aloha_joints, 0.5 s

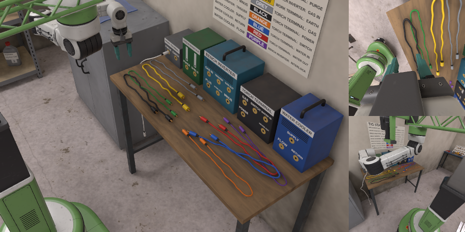R joints -97 78 98 107 -80 -86 -86, 638 258 1011, -1 -7 -100, 97 -26 1, 50. Torso joints 544. Base. Camera -161 -1136 2085, 45 57 -68, 77 -63 -2
[-1.688, 1.366, 1.712, 1.861, -1.400, -1.493, -1.502, 0.53, 0.544, 0.000, 0.000, 0.000]

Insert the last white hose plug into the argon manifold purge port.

[-1.894, 1.280, 1.783, 1.964, -1.391, -1.462, -1.738, 0.53, 0.544, 0.000, 0.000, 0.000]
